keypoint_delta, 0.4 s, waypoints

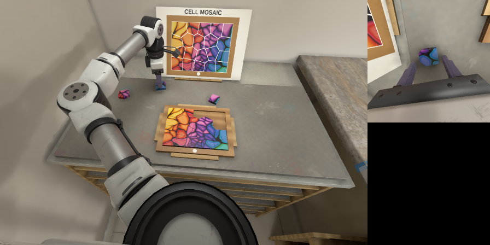R -111 485 609, 0 100 0, 14 0 -99, 66. Base. Head 5 53. Camera 544, 0 80 60, 100 0 0

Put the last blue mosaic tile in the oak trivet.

R499518499500500502500501502 B500500500 E499500
